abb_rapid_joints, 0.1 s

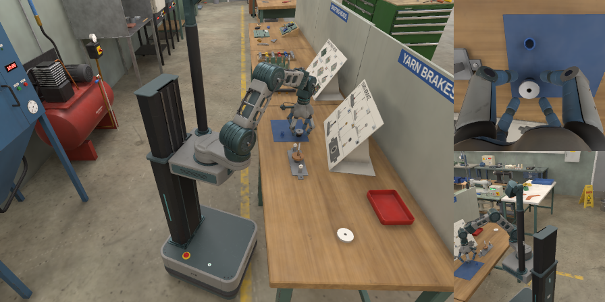R joints 16 -81 32 87 0 61 0, 403 353 44, 0 0 -100, 41 91 0, 67, tips 0 -43 157, 43 0 157, 0 43 157, -43 0 157. Torso joints 579. Base. Camera 561 -870 827, -34 72 -61, 92 40 -4
MoveAbsJ [15.6,-80.6,31.9,87.3,-0.3,60.5,-0.5], vmax, fine, tool0;
g_MoveTo 67.1;
Set_thumb [0.0,-43.2,157.1];
Set_index [43.3,0.0,157.1];
Set_middle [0.0,43.0,157.5];
Set_ring [-43.4,0.0,157.5];
Set_torso [578.8];
Set_base [0.0,0.0,0.0];

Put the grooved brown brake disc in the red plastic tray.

MoveAbsJ [15.4,-80.5,31.5,87.2,-0.3,61.1,-0.5], vmax, fine, tool0;
g_MoveTo 68.0;
Set_thumb [0.0,-43.2,157.2];
Set_index [43.9,0.0,157.1];
Set_middle [0.0,43.9,157.4];
Set_ring [-44.0,0.0,157.4];
